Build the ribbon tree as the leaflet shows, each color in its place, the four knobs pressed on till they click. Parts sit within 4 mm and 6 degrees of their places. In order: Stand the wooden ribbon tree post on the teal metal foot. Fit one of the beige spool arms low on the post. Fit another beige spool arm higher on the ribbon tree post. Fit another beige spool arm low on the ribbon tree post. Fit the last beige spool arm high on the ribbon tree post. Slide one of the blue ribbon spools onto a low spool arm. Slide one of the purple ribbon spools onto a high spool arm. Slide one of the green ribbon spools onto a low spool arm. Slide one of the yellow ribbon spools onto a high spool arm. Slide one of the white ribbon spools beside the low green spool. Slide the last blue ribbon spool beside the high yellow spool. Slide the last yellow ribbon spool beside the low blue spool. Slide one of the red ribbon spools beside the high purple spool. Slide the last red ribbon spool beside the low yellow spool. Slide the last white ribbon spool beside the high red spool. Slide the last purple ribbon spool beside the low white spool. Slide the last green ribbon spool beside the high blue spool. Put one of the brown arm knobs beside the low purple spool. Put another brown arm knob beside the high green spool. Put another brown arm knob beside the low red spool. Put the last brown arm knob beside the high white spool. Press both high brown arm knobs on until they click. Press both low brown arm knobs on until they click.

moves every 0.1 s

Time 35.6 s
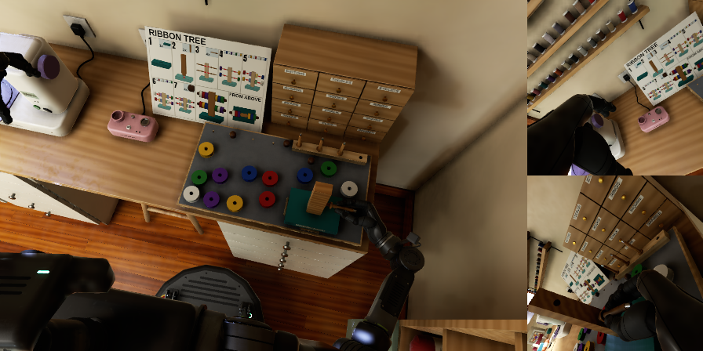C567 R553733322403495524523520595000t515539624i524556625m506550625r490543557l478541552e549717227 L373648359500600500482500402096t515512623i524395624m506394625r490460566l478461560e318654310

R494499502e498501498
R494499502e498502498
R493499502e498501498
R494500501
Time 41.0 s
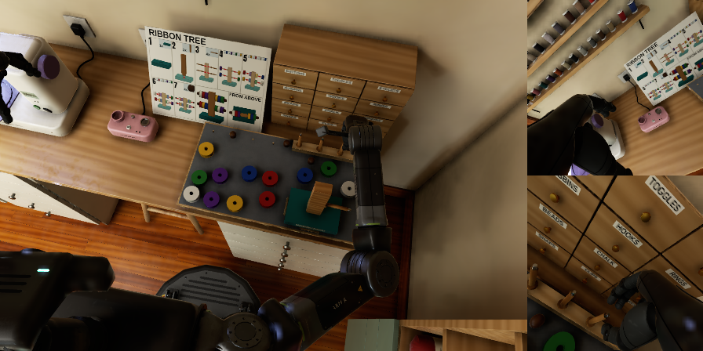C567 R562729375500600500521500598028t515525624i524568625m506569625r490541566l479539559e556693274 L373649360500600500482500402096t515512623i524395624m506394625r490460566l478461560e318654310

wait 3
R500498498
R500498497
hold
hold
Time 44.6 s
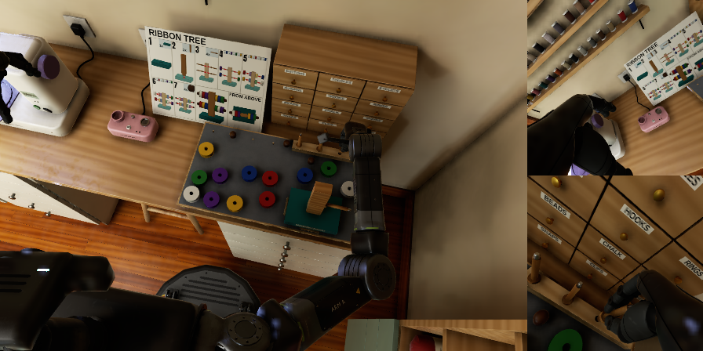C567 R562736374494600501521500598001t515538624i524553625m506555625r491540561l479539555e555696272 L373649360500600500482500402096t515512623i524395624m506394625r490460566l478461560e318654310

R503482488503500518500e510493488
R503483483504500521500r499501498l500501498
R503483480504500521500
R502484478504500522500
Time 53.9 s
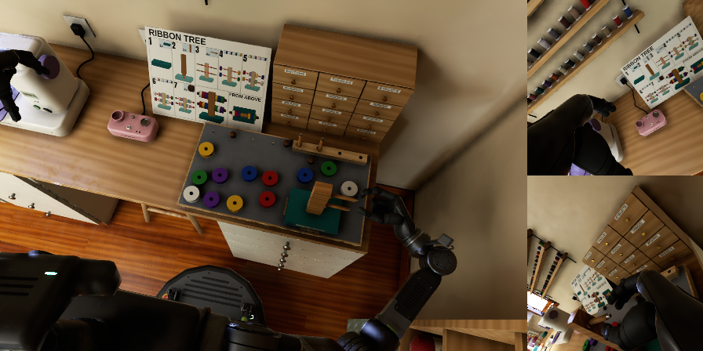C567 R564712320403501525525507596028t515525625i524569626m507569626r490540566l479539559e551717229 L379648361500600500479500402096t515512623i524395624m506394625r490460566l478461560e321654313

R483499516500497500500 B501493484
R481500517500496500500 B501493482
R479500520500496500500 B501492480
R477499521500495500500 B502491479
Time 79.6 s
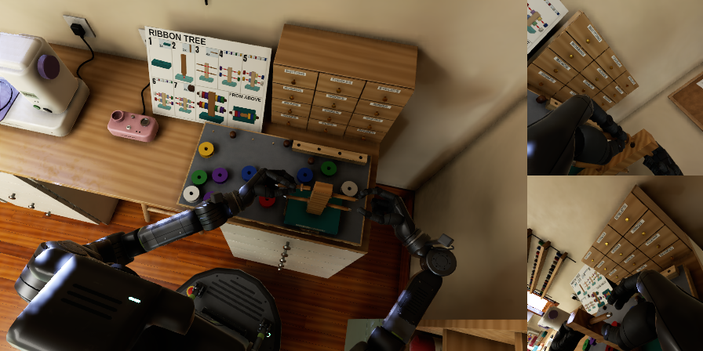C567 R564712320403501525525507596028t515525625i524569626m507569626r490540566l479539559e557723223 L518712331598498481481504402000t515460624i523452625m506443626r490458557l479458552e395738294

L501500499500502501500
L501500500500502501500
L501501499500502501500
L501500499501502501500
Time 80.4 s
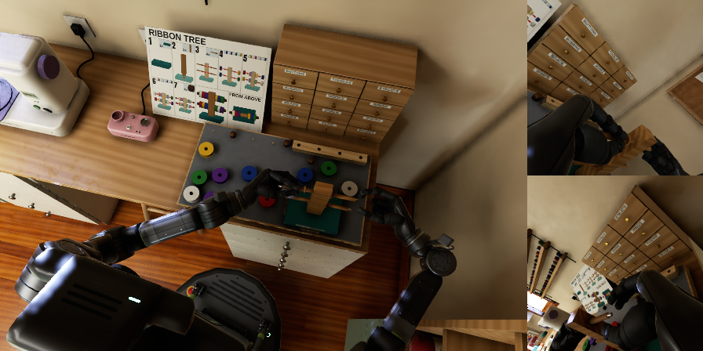C567 R564712320403501525525507596028t515525625i524569626m507569626r490540566l479539559e557723223 L520713330597501477477504403000t514460624i523452625m506443626r490458557l479458552e395737298

L505499499
L505499499
L505500499
L506499498t501493497m499508496
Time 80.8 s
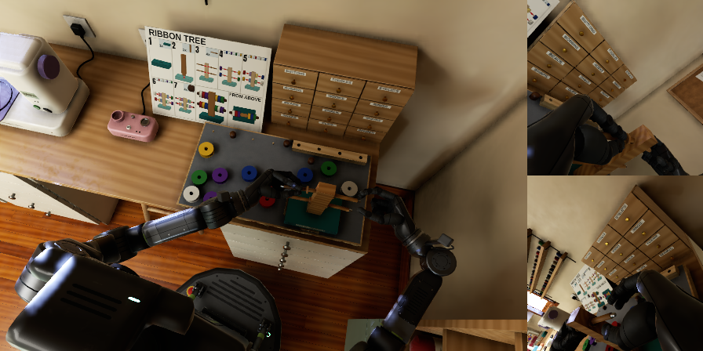C567 R564712320403501525525507596028t515525625i524569626m507569626r490540566l479539559e557723223 L522713330597501477477504403000t514460624i523452625m506443626r490458557l479458552e397737298

L499499500t501492497
L497498500t502491497i501497500r500499499
hold
Ll500500499
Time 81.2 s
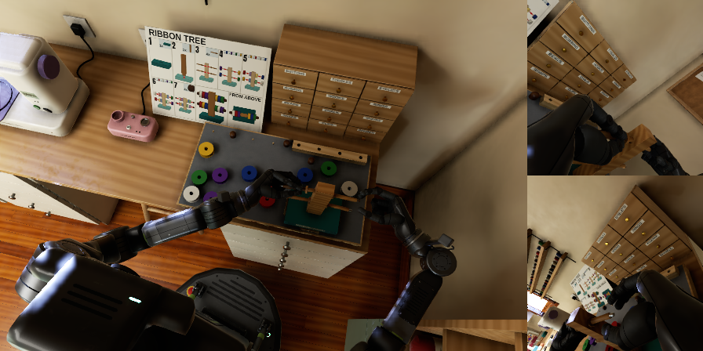C567 R564712320403501525525507596028t515525625i524569626m507569626r490540566l479539559e557723223 L522712329597501477477504403000t515459624i523452625m505444625r490457556l479458552e397737298

hold
hold
Lt500495499m500507497
L501500499l500500501
L503500499r500500501
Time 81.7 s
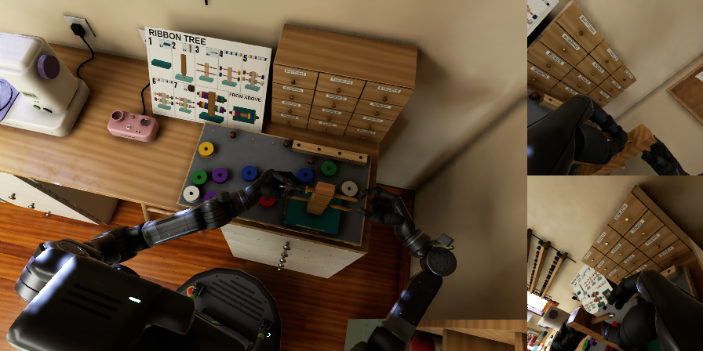C567 R564712320403501525525507596028t515525625i524569626m507569626r490540566l479539559e557723223 L522712329597501477477504403000t514460624i523452625m506444625r490457556l478458551e397737298

L504500499
L504499499
L505498498t501493498
L505498498t501492497
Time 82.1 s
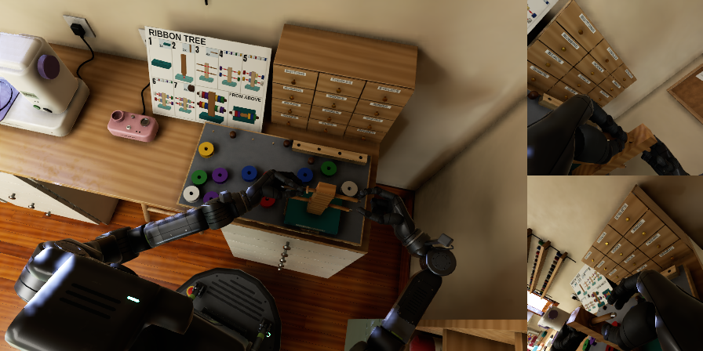C567 R564712320403501525525507596028t515525625i524569626m507569626r490540566l479539559e557723223 L523713329597501477477503403000t514460624i523453625m505444625r490457557l478458552e399738298

L499499500t502491497m500507497r499500499
Li499501499m501505498l500500499
Lt502491497i499503499m500506498
hold
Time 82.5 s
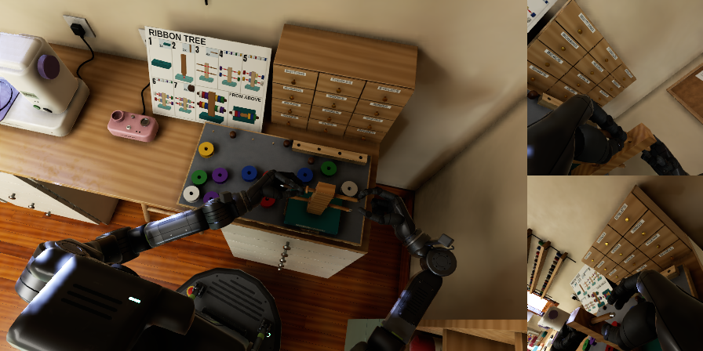C567 R564712320403501525526507596028t515525625i524569626m507569626r490540566l479539559e557723223 L523713329597501477477504403000t514458624i523453625m506444625r489457556l478458551e398738298

hold
hold
Lt502497499i500500499m501503499
L498499500l501500501
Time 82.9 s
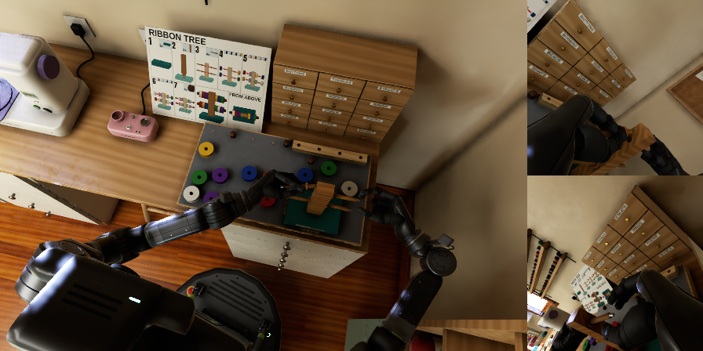C567 R564712320403501525526507596028t515525625i524569626m507569626r490540566l479539559e557723223 L523713329597501477477504403000t513455623i523453625m506447625r489457556l478458551e398738298

L495499500t502498500i499500500r500500501
L493499501t502498500i500499500m500503499r500501502l501501502
L492499502t503496499
L493499502t503495498i499500499m500505498
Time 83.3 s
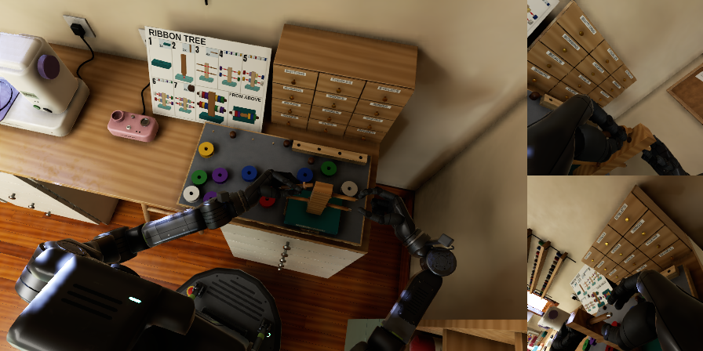C567 R564712320403501525525507596028t515525625i524569626m507569626r490540566l479539559e557723223 L521713329597501477477504403000t513456623i523453625m506446625r490458558l478459553e397737298

L495499501501501501500
L497499500501502503500t503493498i499501499m500506498
L498498500501502504500t503492497m499506497r500499499l500499499
L499498500501502505500t503497499i500499500m500504498r500499498
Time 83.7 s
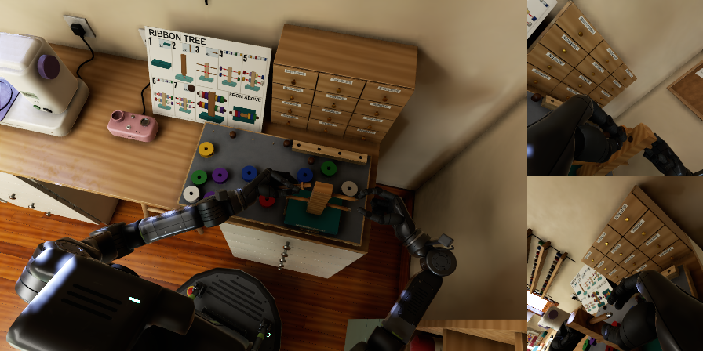C567 R564712320403501525525507596028t515525625i524569626m507569626r490540566l479539559e557723223 L520712330597504475475504403000t513456623i523454624m506447626r490458558l478459553e395736301

L498498500501503505500t503498500i500498501m500503499r501500500l501500500
L498498500501503506500t502498500i501497501m500503499r500501502l501501501
L498498500501503506500l501501502
L498498500502503506500t502498499r500501502
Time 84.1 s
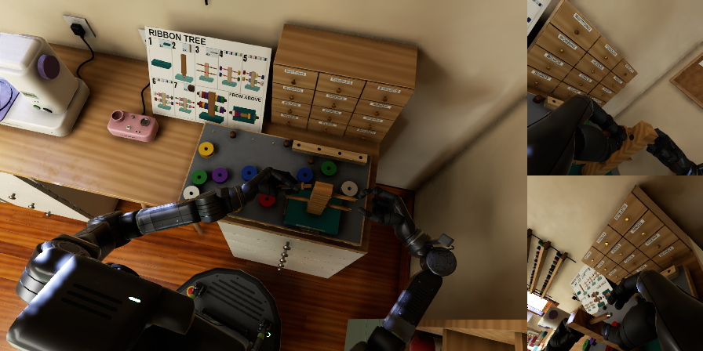C567 R564712320403501525525507596028t515525625i524569626m507569626r490540566l479539559e557723223 L520712329595512472471503404000t513456624i523452625m506446626r490458559l479460553e393732308

L498498500502503506500t502499499i501498500l500500502
L498498500502504507500r500501502
L498498500501504507500r500500501
L498497500501503506500t501498499
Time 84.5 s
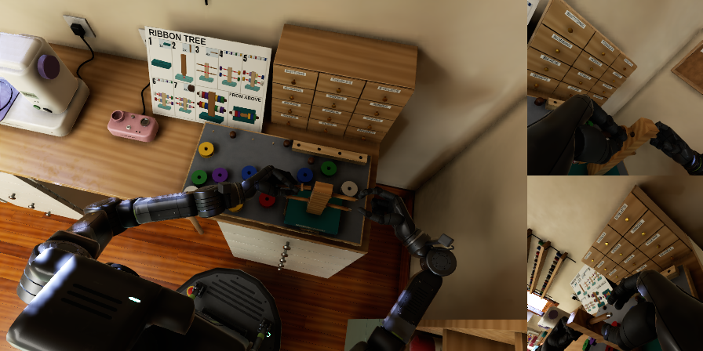C567 R564712320403501525525507596028t515525625i524569626m507569626r490540566l479539559e557723223 L519712329592520468467503406000t513457623i524453624m506447626r490459561l478460555e392727316

L498498500501503506500
L498498500501503505500
L498498500502502504500
L499499500501502503500
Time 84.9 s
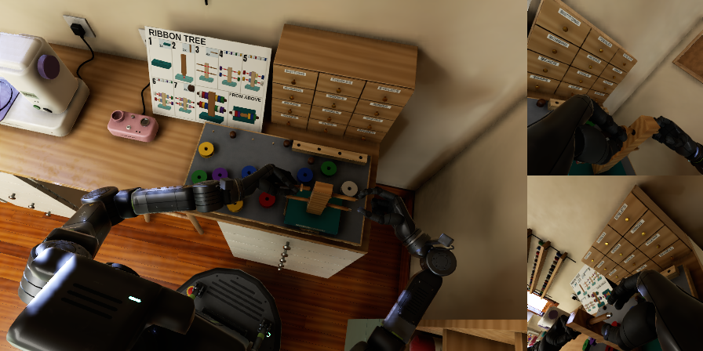C567 R564712320403501525525507596028t515525625i524569626m507569626r490540566l479539559e557723223 L519712329590527465463502407000t513457623i523454624m506447626r490459561l478460555e391723322

hold
hold
Lt501498500
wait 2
L499499499500500501500e500496505
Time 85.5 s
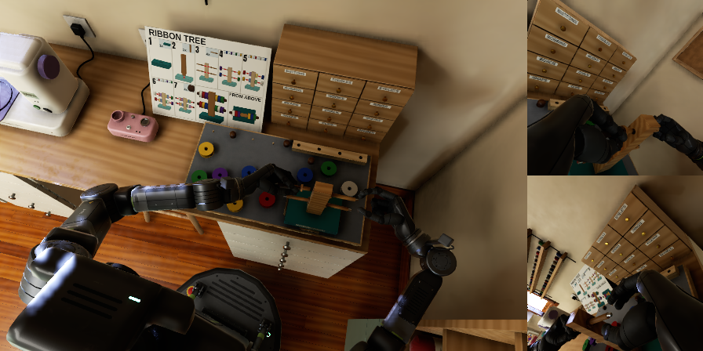C567 R564712320403501525525507596028t515525625i524569626m507569626r490540566l479539559e557723223 L519712329589529464462501407000t512457623i523454624m506447626r490459561l478460555e391722323

L500499499501501502500i502496501e501494507
L501499500e502494507
L501499501501501502500t501499499e502495506
L501499500500502502500
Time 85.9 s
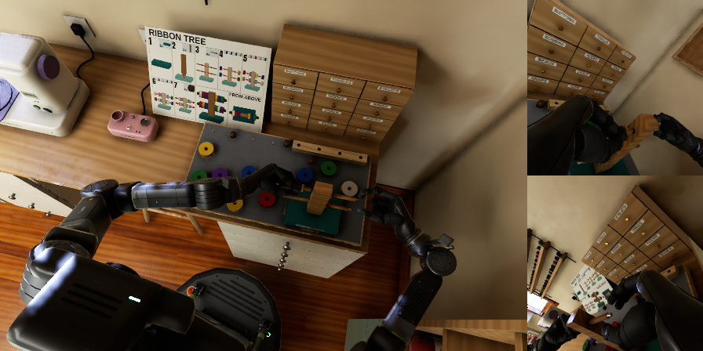C567 R564712320403501525525507596028t515525625i524569626m507569626r490540566l479539559e557723223 L519712329588531464461501408000t513457623i524453624m506447626r490459561l478460555e392720326

L501499499500502502500
L501499499500502502500
L501499500501501502500
hold
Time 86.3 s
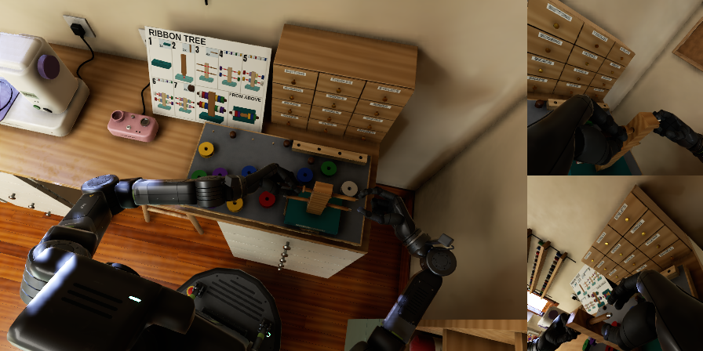C567 R564712320403501525525507596028t515525625i524569626m507569626r490540566l479539559e557723223 L520713329586534462459501409000t513457623i524453624m506447626r490459561l478460555e393718328

hold
L499499499
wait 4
L500499499
L501499499
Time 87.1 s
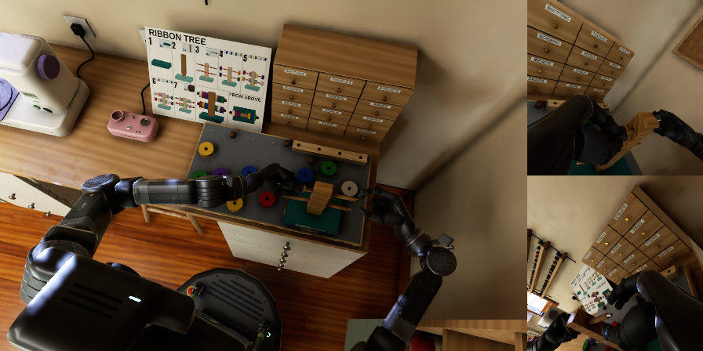C567 R564712320403501525525507596028t515525625i524569626m507569626r490540566l479539559e557723223 L521712329586534462459501409000t513457623i524453624m506447626r490459561l478460555e393718328

L502499499t501498500
L502499499
L502499499i501497501
hold
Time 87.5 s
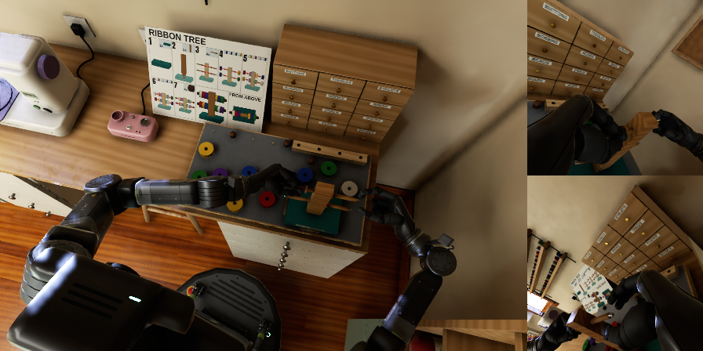C567 R564712320403501525525507596028t515525625i524569626m507569626r490540566l479539559e557723223 L522712328586534462459501409000t513457623i524453625m506447626r490459561l478460555e394718328

L501499499t501498499
L501499499
hold
L500499500
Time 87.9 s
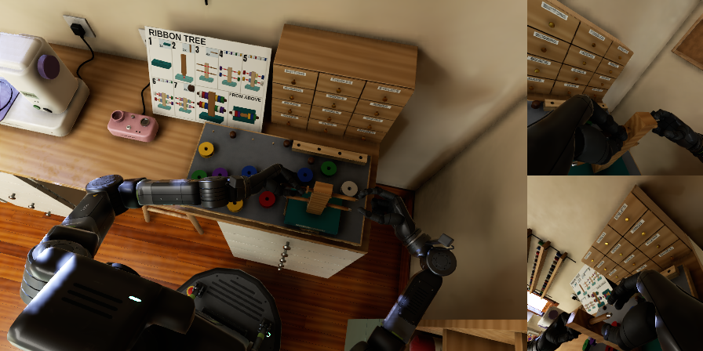C567 R564712320403501525525507596028t515525625i524569626m507569626r490540566l479539559e557723223 L522712328586534462459501409000t513457623i524453625m506447626r490459561l478460555e395718328

hold
hold
hold
L500499500
L502499499
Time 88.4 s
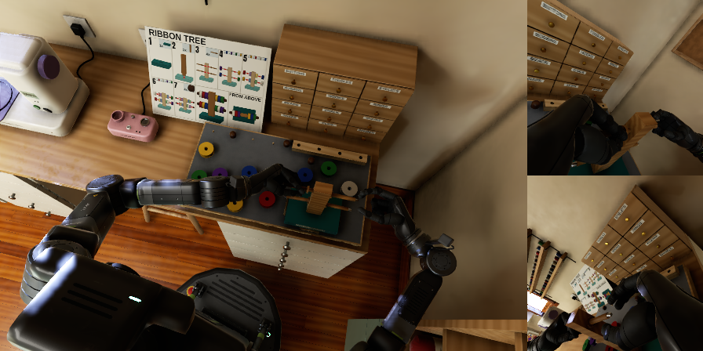C567 R564712320403501525525507596028t515525625i524569626m507569626r490540566l479539559e557723223 L523712328586534462459501409000t513457623i524453625m506447626r490459561l478460555e396718328

L503499499
L504499498
L504499499
L504499498t501498500
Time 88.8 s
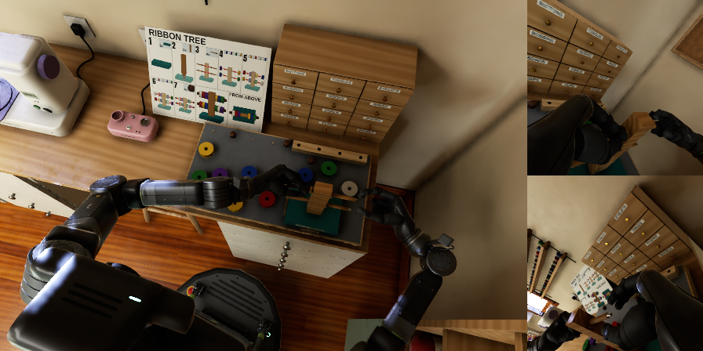C567 R564712320403501525525507596028t515525625i524569626m507569626r490540566l479539559e557723223 L525712328586534462459501409000t513457623i524453625m506447626r490459561l478460555e398719328

L503499499
L503499499
Li500498500
L500499499
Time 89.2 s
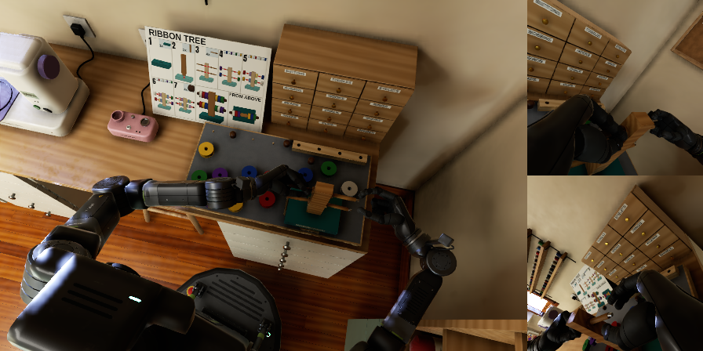C567 R564712320403501525525507596028t515525625i524569626m507569626r490540566l479539559e557723223 L526712327586534462459501409000t513457623i524453625m506447626r490459561l478460555e399719327

hold
hold
hold
Lt501499500i502495502m500502499
Lt501507501i502491502m500495500r500500501l500501501
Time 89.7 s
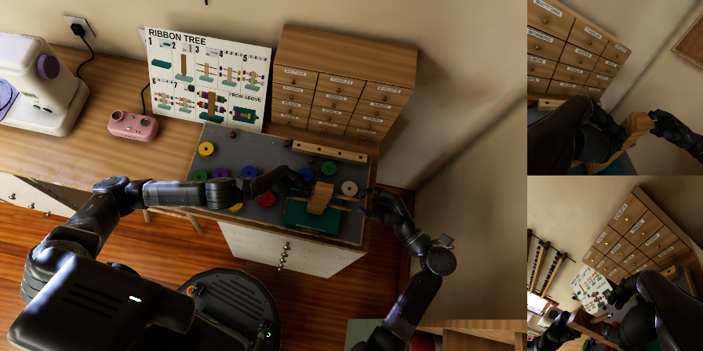C567 R564712320403501525525507596028t515525625i524569626m507569626r490540566l479539559e557723223 L526712327586534462459501409000t513457623i524452625m506446626r490459561l478460555e399719327

Lt500518501i503480502m500485500r500501503l500500502
Lt500524500i502476501m500484499r500502504l500500502
Lt500519500i499476499m500483499l500500502
Lt501510500i498479498m500487499r500500502l500500502
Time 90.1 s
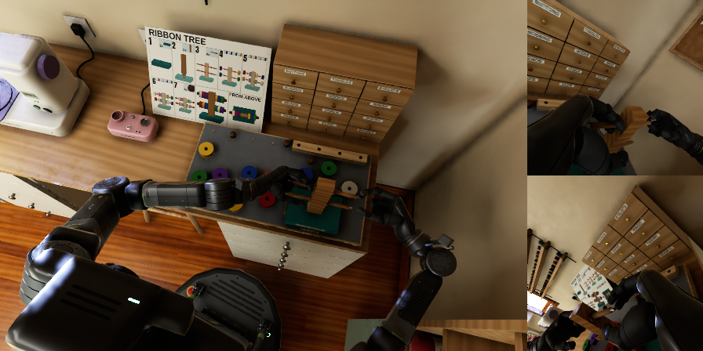C567 R564712320403501525525507596028t515525625i524569626m507569626r490540566l479539559e557723223 L526712326586534461459501409034t513480624i525434625m506428625r490461565l478460557e399719327

Li498481498m501490499
L500502504i498484498r500499501
L500502504499500501500t501500500i497487500l501501501
Lt501499500i496489501m501501500
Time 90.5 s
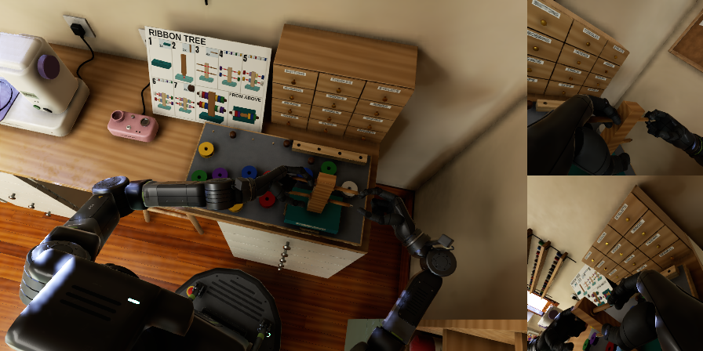C567 R564712320403501525526507596028t515525625i524569626m507569626r490540566l479539559e557723223 L526711326586533461458501409045t514481624i525425623m505419624r490460566l478460559e399719327

Lm502503501
Li496491502m502505501
Lm502507500
Li496491502m502508499
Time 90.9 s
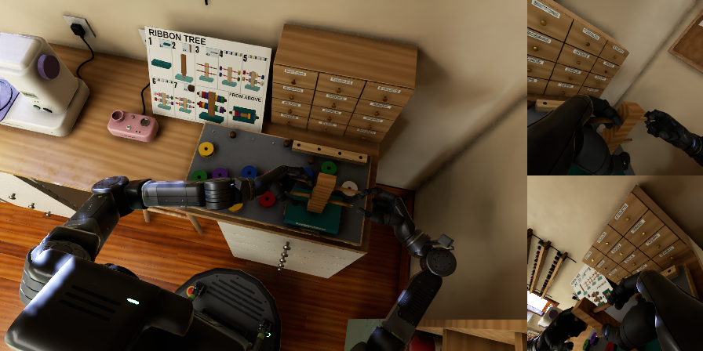C567 R564712320403501525525507596028t515525625i524569626m507569626r490540566l479539559e557723223 L526711326586533461458502409043t515481624i524426624m505420626r490460566l479461559e399719328

Li496491502m502508499
Lm502508499
Li496489502m503508499
Lm503508499
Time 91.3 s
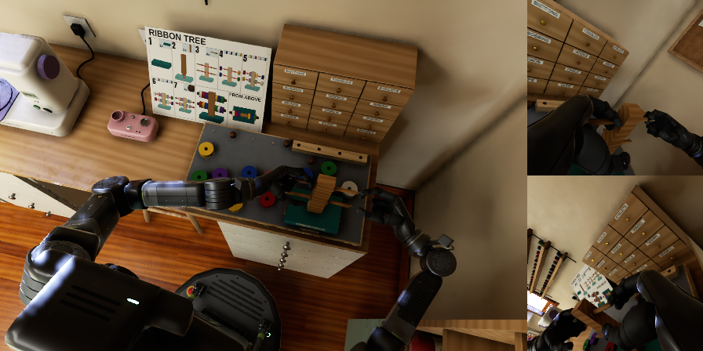C567 R564712320403501525525507596028t515525625i524569626m507569626r490540566l479539559e557723223 L526711326586533461458502409040t515481624i524428625m505423626r490460566l479461559e399719328

Li496487501
Li496486501m503508498
Li495485501m503508498
Lm503509498
L500504503i495484500m503509497
L499504501m503510497
L499504500i495483500
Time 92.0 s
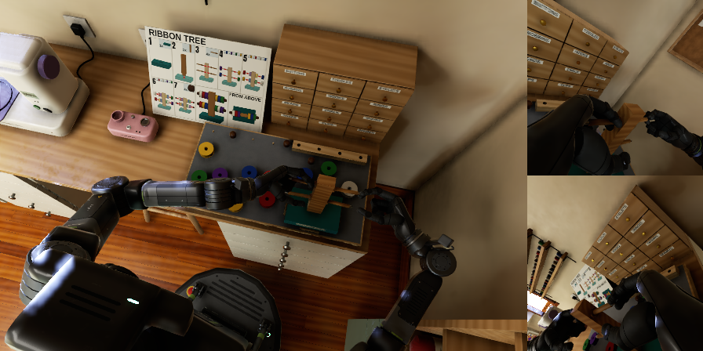C567 R564712320403501525525507596028t515525625i524569626m507568625r490540566l479539559e557723223 L526711326586533461458502409039t515481624i524429625m506424626r490460566l479461559e399719327

L499503499i495482500m503510497
L498503499
L498503498i494481500
L498503499m503511497
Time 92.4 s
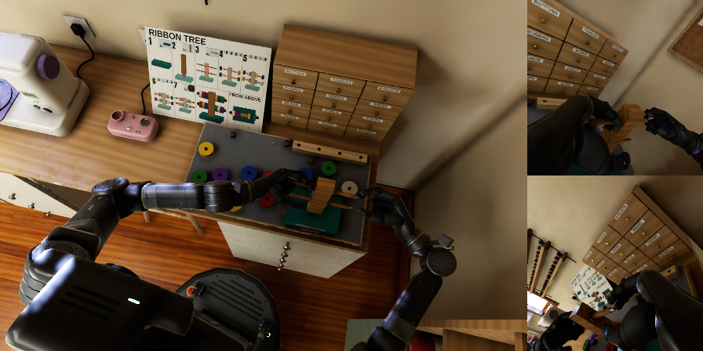C567 R564712320403501525525507596028t515525625i524569626m507568625r490540566l479539559e557723223 L525711324586533461458501409039t515481624i524428625m506424626r490460566l479461559e399720326

L498502499i494481500m503511496
L498502499i494480500
L498502498m503512496
L498502498
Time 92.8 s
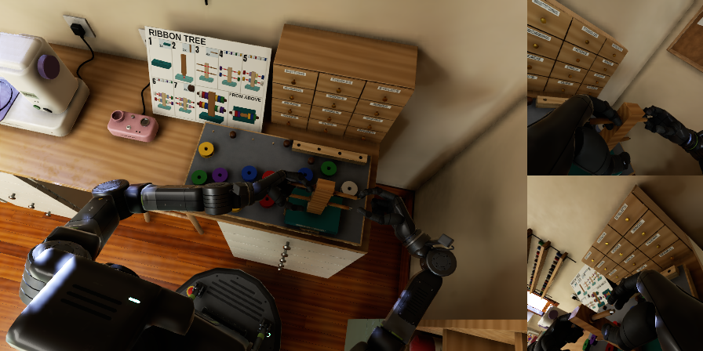C567 R564712320403501525525507596028t515525625i524569626m507568625r490540566l479539559e557723223 L525712323586533461458501409041t515481624i524426625m506423625r490460566l479461559e399721326

L498501497m503514496
L498501497
L498501497i493484499m503515496
L498501498
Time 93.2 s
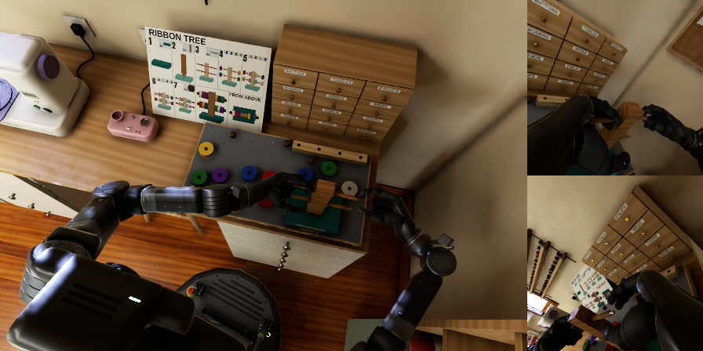C567 R564712320403501525525507596028t515525625i524569626m507568625r490540566l479539559e557723223 L525712322586533461458501409042t515481624i524423626m506423625r490460566l479461559e399722325

Li493485499
Li492486500m503516496
Li492487500m503517495
hold
Li492488500m503517495
Li498500500m503514496
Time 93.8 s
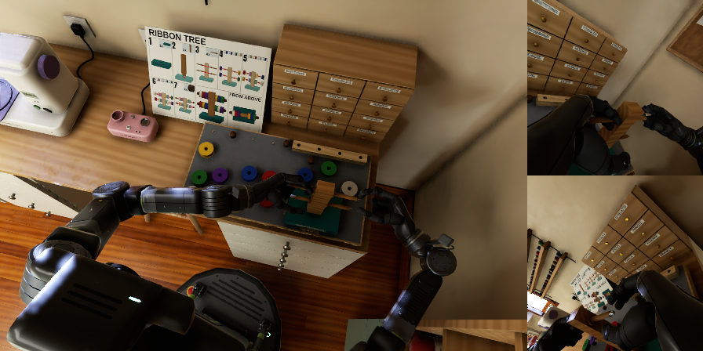C567 R564712320403501525525507596028t515525625i524569626m507568625r490540566l479539559e557723223 L525712321586533461458501409042t515481624i524424626m506424625r490460566l479461559e398722325

Li499500500m503510498
Li499498500
Li498494500m502506498
L499499499
hold
Li499496501m501504499
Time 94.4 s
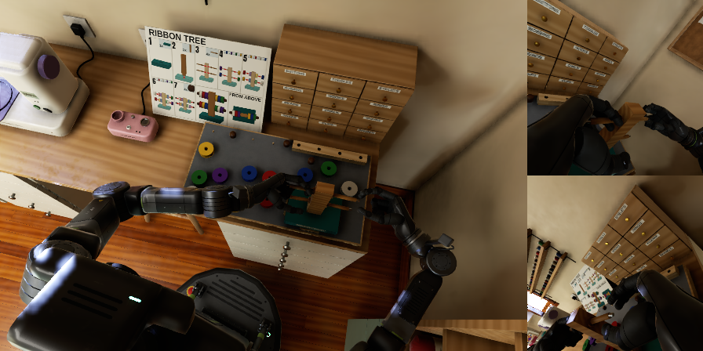C567 R564712320403501525525507596028t515525625i524569626m507568625r490540566l479539559e557723223 L525712321586534461458501409039t515480624i526427625m507426625r490460566l479461559e399722325

Li499496501
hold
Lm501505499
Li499496500
Li500496500m501503499
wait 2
Li499496501m500504499
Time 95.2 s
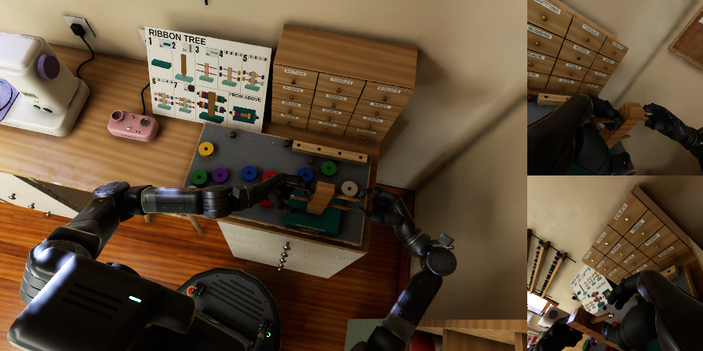C567 R564712320403501525525507596028t515525625i524569626m507568625r490540566l479539559e557723223 L525712321586534461459500409040t515480624i526427625m507425625r490460566l479461559e399722325

hold
Lm501505499
Lm501505499
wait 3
Li500496500
L498500501
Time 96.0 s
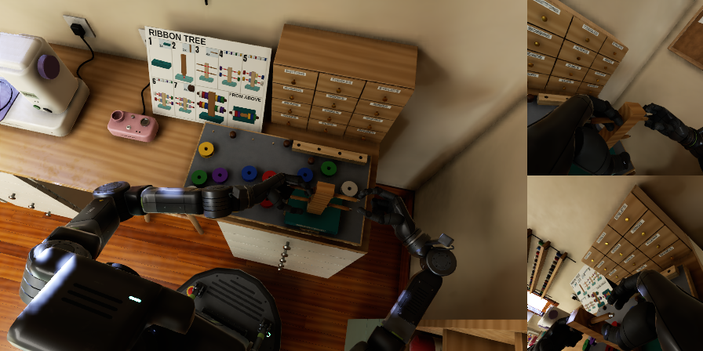C567 R564712320403501525525507596028t515525625i524569626m507568625r490540566l479539559e557723223 L525712321586534461458500409039t515480624i526427625m506426625r490460566l479461559e399722325

hold
Li499495500
L499499500
hold
Li499496501
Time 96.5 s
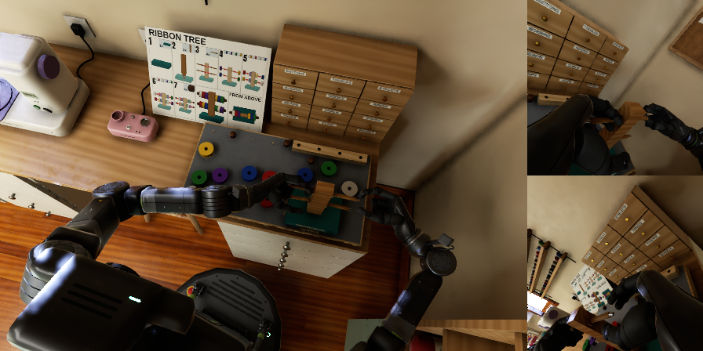C567 R564712320403501525525507596028t515525625i524569626m507568625r490540566l479539559e557723223 L524712322586534461458500409040t515480624i526426625m507426625r490460566l479461559e398722325

Li497496501m501504499
hold
hold
Li499496500m501503499
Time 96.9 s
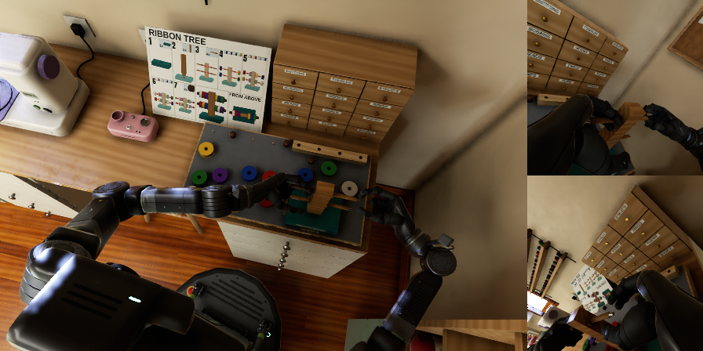C567 R564712320403501525525507596028t515525625i524569626m507568625r490540566l479539559e557723223 L524712322586534461458501409040t515480624i526426626m506426625r490460566l479461559e398722325

hold
hold
Lm501504499
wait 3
Li497500500m501493500
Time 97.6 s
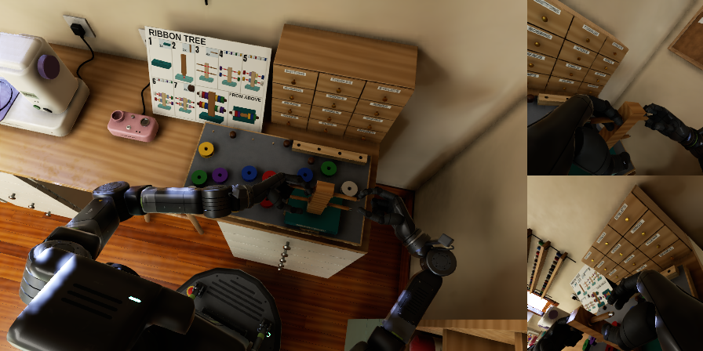C567 R564712320403501525525507596028t515525625i524569626m507568625r490540566l479539559e557723223 L524712322586534461459501409040t515480624i526426625m506425625r490460566l479461559e398722325

hold
Lm501493500
Li498500500m501493500
Li498500500m502493499
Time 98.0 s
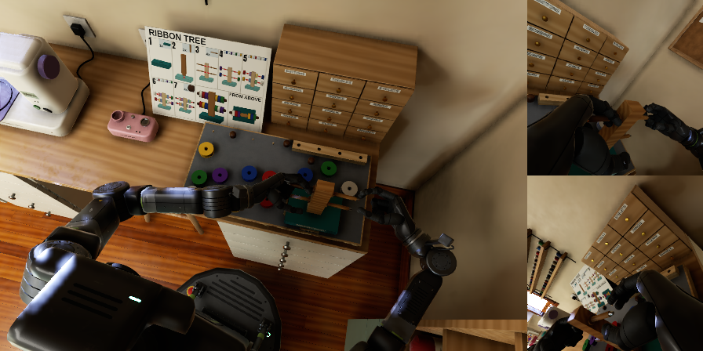C567 R564712320403501525525507596028t515525625i524569626m507568625r490540566l479539559e557723223 L524712322586534461459500409044t515480624i524426625m506416625r490460566l479461559e398722325

Lm502494499
Li498500500m502498499
Li498500500m502503500
Li498500500m502506501
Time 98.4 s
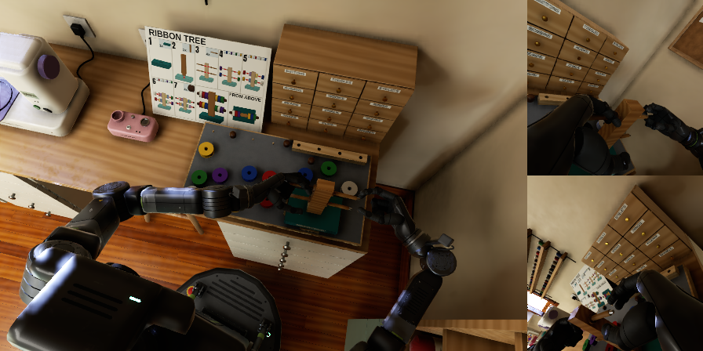C567 R564712320403501525525507596028t515525625i524569626m507568625r490540566l479539559e557723223 L524712322586534461459500409046t515481624i522427625m507411624r490460566l479461559e399722325

Li498500500
Lm501506501
Li498499500m501507500
Li498499500m501508500
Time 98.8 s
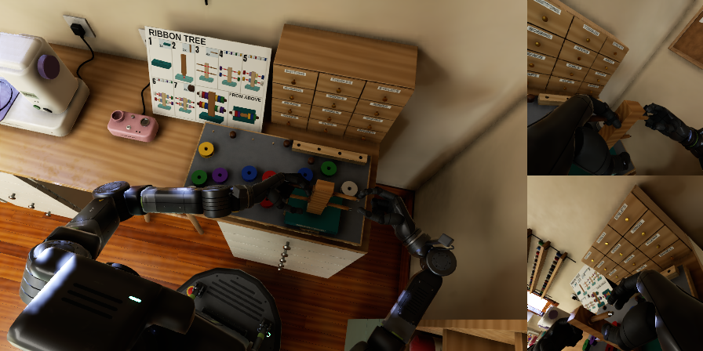C567 R564712320403501525525507596028t515525625i524569626m507568625r490540566l479539559e557723223 L524712322586534461459500409043t515481624i521430625m507415626r490460566l479461559e399722325

Li498499500m501509499
hold
Lm502506499
Li499496501m502504499
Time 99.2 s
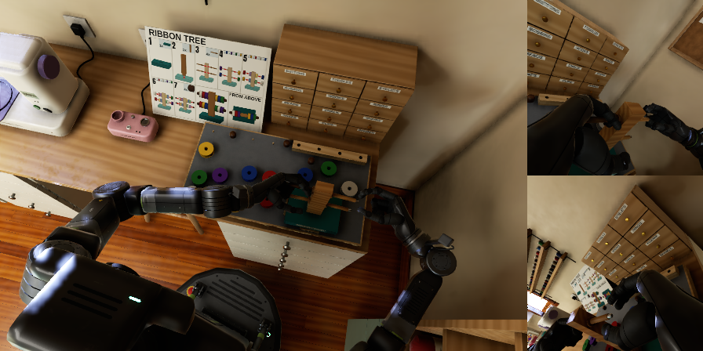C567 R564712320403501525525507596028t515525625i524569626m507568625r490540566l479539559e557723223 L524712322586534461459500409041t515481624i521432625m506418626r490460566l479461559e399722325

Li500495500m501495500
Lm501490501
Lm501490500
Li499496499m502490500
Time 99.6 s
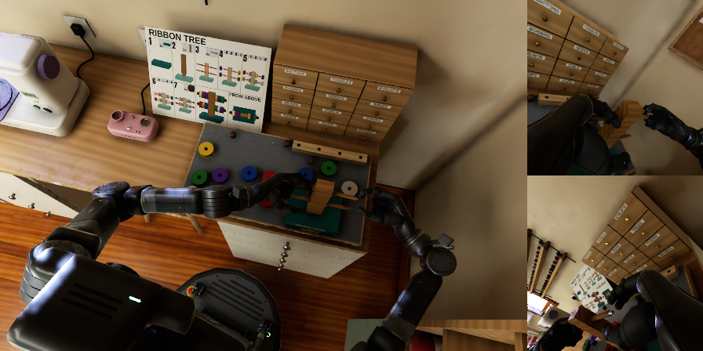C567 R564712320403501525525507596028t515525625i524569626m507568625r490540566l479539559e557723223 L524712322586534461459500409047t515481624i521428625m506409626r490460566l479461559e399722325

Li498496499m502490500
Lm502490499
Li499498501m502490499
Li500501501m501490498
